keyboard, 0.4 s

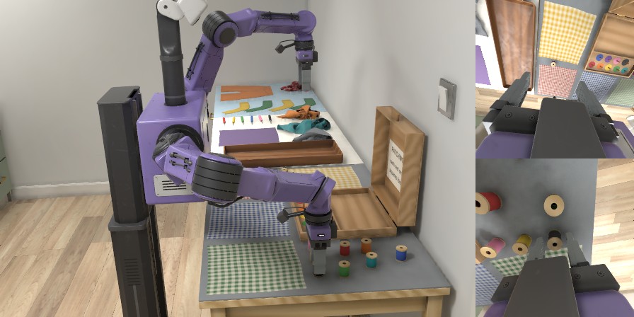R 168 728 1190, 0 100 0, 1 0 -100, 44. L 217 404 1864, 0 100 0, 1 0 -100, 94. Base. Camera 762, -2 34 94, 100 5 0

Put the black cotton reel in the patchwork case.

R> f8
